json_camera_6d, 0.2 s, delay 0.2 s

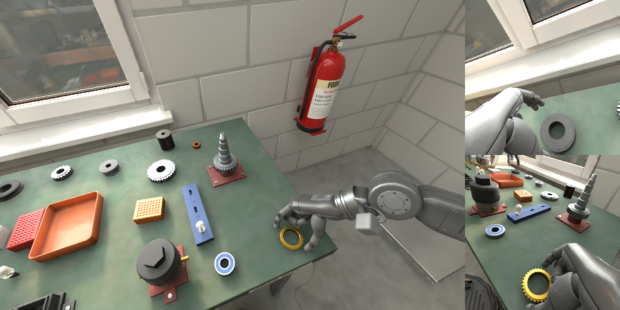R 145 193 454, -25 87 43, -74 -45 49, 44, tips 15 7 125, 15 89 126, 6 43 74, -10 40 66, -21 39 59. L -717 83 549, 24 57 79, 62 54 -57, 89, tips 15 5 124, 24 -98 126, 6 -99 126, -10 -40 66, -21 -39 60. Base. Head 10 32. Camera 479, -4 -71 -71
{"right": {"position": [0.145, 0.193, 0.454], "rotation": [-0.623, 0.192, -0.758, -0.742, -0.454, 0.494], "gripper": 0.044, "thumb": [0.015, 0.007, 0.125], "index": [0.015, 0.089, 0.126], "middle": [0.006, 0.043, 0.074], "ring": [-0.010, 0.040, 0.066], "little": [-0.021, 0.039, 0.059]}, "left": {"position": [-0.717, 0.083, 0.549], "rotation": [0.751, -0.622, 0.222, 0.617, 0.541, -0.572], "gripper": 0.089, "thumb": [0.015, 0.005, 0.124], "index": [0.024, -0.098, 0.126], "middle": [0.006, -0.099, 0.126], "ring": [-0.010, -0.040, 0.066], "little": [-0.021, -0.039, 0.060]}, "base": [0.000, 0.000, 0.000], "head": [0.175, 0.558]}

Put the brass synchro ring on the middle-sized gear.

{"right": {"position": [0.145, 0.193, 0.455], "rotation": [-0.624, 0.192, -0.758, -0.741, -0.455, 0.494], "gripper": 0.049, "thumb": [0.015, 0.002, 0.124], "index": [0.014, 0.091, 0.125], "middle": [0.006, 0.043, 0.075], "ring": [-0.010, 0.040, 0.066], "little": [-0.021, 0.039, 0.060]}, "left": {"position": [-0.717, 0.083, 0.549], "rotation": [0.751, -0.622, 0.222, 0.617, 0.541, -0.572], "gripper": 0.089, "thumb": [0.015, 0.005, 0.124], "index": [0.024, -0.099, 0.126], "middle": [0.006, -0.099, 0.126], "ring": [-0.010, -0.040, 0.065], "little": [-0.022, -0.039, 0.059]}, "base": [0.000, 0.000, 0.000], "head": [0.175, 0.558]}
